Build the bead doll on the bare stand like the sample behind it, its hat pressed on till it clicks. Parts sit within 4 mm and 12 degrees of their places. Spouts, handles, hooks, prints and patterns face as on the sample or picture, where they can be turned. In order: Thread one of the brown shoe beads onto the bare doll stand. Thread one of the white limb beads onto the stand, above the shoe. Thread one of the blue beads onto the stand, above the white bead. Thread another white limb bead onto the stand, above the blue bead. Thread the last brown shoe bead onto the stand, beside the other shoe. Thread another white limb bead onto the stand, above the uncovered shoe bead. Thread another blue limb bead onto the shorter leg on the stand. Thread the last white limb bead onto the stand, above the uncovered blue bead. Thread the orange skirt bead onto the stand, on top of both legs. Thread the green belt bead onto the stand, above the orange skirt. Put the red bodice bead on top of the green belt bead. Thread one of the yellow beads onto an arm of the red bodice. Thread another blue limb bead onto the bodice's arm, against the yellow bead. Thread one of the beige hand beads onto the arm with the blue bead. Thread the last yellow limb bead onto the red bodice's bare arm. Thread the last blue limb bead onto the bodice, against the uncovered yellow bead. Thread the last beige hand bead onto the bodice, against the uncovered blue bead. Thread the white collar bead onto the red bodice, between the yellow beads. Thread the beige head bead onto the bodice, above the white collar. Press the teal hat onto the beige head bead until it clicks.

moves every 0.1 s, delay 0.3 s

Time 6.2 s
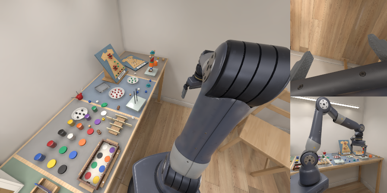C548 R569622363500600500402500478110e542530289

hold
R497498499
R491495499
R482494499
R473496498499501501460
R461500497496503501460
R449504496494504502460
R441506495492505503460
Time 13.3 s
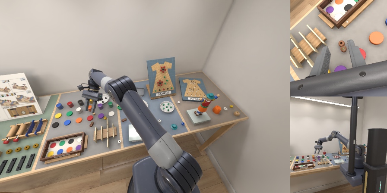C548 R411649347480571432404500528037e478579328

hold
hold
R500503495501499500500
R498508489502499500500
R496516483504498499500
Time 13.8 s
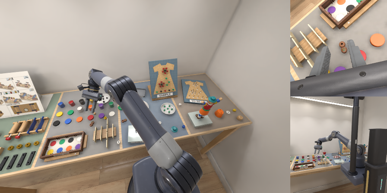C548 R411649347480571432404500528037e478579328

R496523480506496498500
R496528481506495498500
R498528485506496499500
R499524491504497499500
R500516496
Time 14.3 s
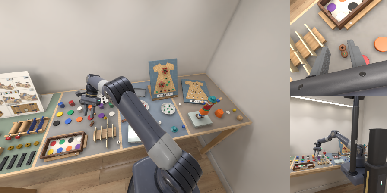C548 R409658340485575436403500523037e474578323

R501508499501500500500
hold
hold
R501499499
hold
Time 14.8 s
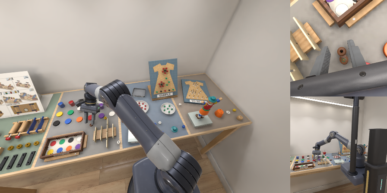C548 R409667336488579440402500520037e472580322

hold
R500506499500499500500
R500513499500499500496
R500516499
R501514499
R501508500
R501502500
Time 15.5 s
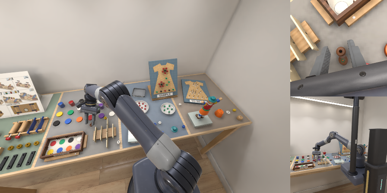C548 R409671336489579439402500519033e471583323

hold
R501499499500500500479
hold
hold
hold
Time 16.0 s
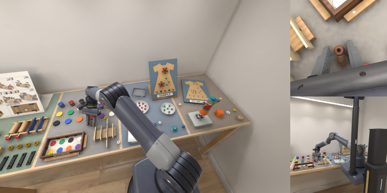C548 R408674336488579439402500519029e471584324

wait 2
R501492500
R502485499501499500500
R506479498503496503500
R510476497506492506500
R514476497509486509500
